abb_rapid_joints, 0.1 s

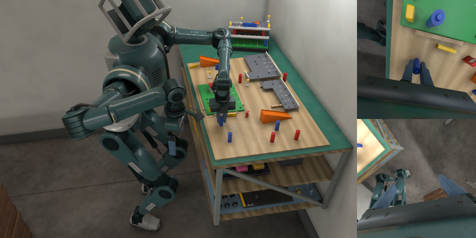R joints 26 109 -5 125 -64 98 -149, 287 -385 257, 0 0 -100, 0 -100 0, 110. L joints 87 13 -99 97 -95 81 15, 405 -12 40, 0 1 -100, 94 34 1, 17. Torso joints 345. Base. Camera 506 -1180 1071, -19 73 -66, 97 22 -4
T_ROB_R: MoveAbsJ [26.2,108.6,-5.3,124.6,-63.6,97.8,-148.7], vmax, fine, tool0;
T_ROB_R: g_MoveTo 110.0;
T_ROB_L: MoveAbsJ [86.9,12.8,-99.4,96.8,-94.5,80.8,14.7], vmax, fine, tool0;
T_ROB_L: g_MoveTo 17.4;
Set_torso [345.0];
Set_base [0.0,0.0,0.0];

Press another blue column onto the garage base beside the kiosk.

T_ROB_L: MoveAbsJ [86.9,12.9,-99.4,96.8,-94.5,80.9,14.7], vmax, fine, tool0;
T_ROB_L: g_MoveTo 0.0;
Set_base [0.1,0.0,0.0];
